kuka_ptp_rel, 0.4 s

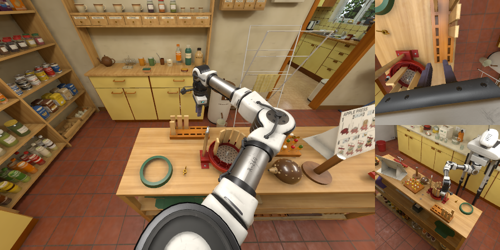R joints 47 100 -88 81 -80 94 -67, 820 -62 218, -1 0 -100, 98 20 -1, 27. Torso joints 671. Base. Head 0 44. Camera 252 0 666, 72 0 -69, 0 -100 0

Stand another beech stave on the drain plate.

PTP_REL {A1 -12.13, A2 -1.37, A3 -2.72, A4 -12.42, A5 -1.43, A6 -1.37, A7 7.86}
